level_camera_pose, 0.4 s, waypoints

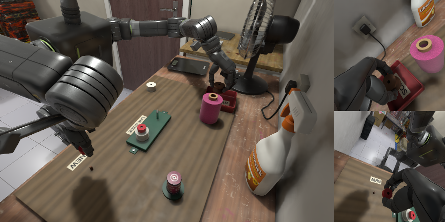R -183 323 246, 1 100 0, -71 0 70, 19, tips 15 29 124, 24 63 125, 6 63 125, -10 43 56, -22 41 51. L 216 368 586, 0 100 0, -84 0 55, 36, tips 15 -20 124, 24 -71 125, 6 -71 125, -10 -42 56, -22 -42 51. Base. Camera 459, 1 65 76, 100 -2 0
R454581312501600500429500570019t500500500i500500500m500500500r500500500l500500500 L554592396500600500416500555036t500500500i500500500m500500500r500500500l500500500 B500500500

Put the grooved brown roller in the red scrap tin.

R454581312501600500429500570004t501517495i497490497m500493497r500499500 L556602396500600500416500555021t501484496i499509498m500508498l501500500
